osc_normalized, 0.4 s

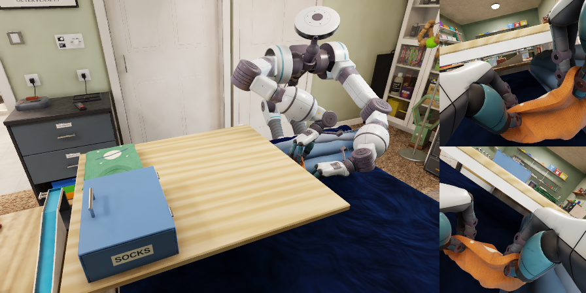R 687 -325 738, 11 -33 -94, 24 -91 35, 3, tips 20 39 155, 33 59 154, 6 65 156. L 802 -327 691, -27 -54 -80, -26 84 -48, 2, tips 22 -44 154, 30 -67 155, 5 -65 156. Base. Camera 1681 -932 1407, -86 20 -46, 24 97 -2

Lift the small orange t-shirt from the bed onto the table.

[-0.009, -0.020, 0.034, 0.034, -0.023, 0.048, 1.00, 0.000, 0.000, 0.000, 0.000, 0.000, 0.000, 0.000, 0.000, 0.000, 0.028, 0.022, 0.129, 0.130, -0.159, -0.106, 1.00, 0.000, 0.000, 0.000, 0.000, 0.000, 0.000, 0.000, 0.000, 0.000, 0.000, 0.000, 0.000]
